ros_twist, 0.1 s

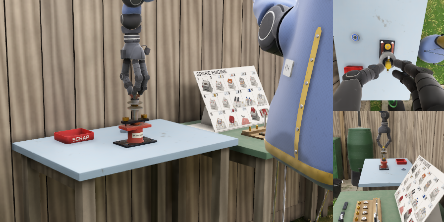R 400 -833 1010, -3 5 -100, -44 90 5, 21, tips 0 -22 177, 15 21 178, -15 21 178. Base. Camera 773 1176 1322, -24 -95 -19, -97 24 1

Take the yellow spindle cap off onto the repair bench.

twist: {linear: {x: 0.004, y: 0.002, z: -0.008}, angular: {x: 0.02, y: 0.03, z: 0.09}}
gripper: {position: 0.021}
thumb: {thumb_x: 0.000, thumb_y: 0.000, thumb_z: 0.000}
index: {index_x: 0.000, index_y: 0.000, index_z: 0.000}
middle: {middle_x: 0.000, middle_y: 0.000, middle_z: 0.000}
cmd_vel: {linear: {x: 0.000, y: 0.000}, angular: {z: 0.00}}
